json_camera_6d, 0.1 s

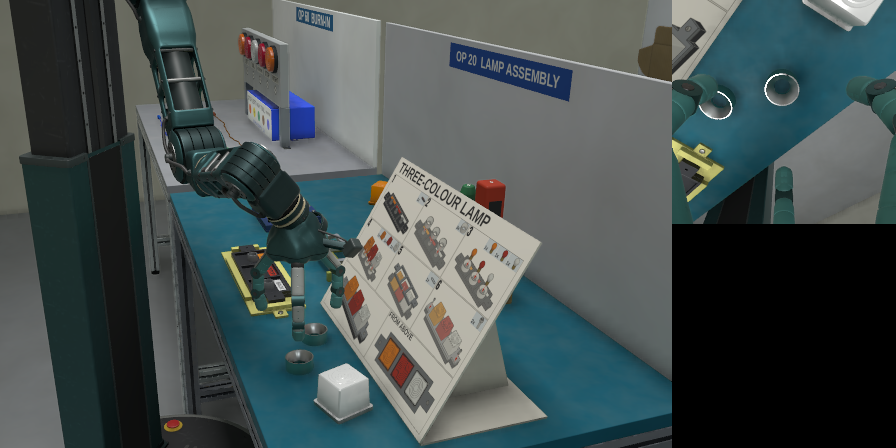R -58 132 1096, 0 94 34, -84 18 -52, 115, tips 0 -68 153, 56 32 153, -56 32 153. Base. Camera 608, 1 -94 -35
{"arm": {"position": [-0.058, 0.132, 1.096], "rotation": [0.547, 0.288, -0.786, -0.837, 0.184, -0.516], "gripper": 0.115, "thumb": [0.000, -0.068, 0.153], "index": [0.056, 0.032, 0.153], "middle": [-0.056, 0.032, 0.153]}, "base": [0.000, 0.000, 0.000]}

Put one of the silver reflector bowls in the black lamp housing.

{"arm": {"position": [-0.058, 0.155, 1.106], "rotation": [0.556, 0.291, -0.778, -0.831, 0.188, -0.523], "gripper": 0.100, "thumb": [0.000, -0.062, 0.153], "index": [0.047, 0.027, 0.153], "middle": [-0.047, 0.027, 0.153]}, "base": [0.000, 0.000, 0.000]}
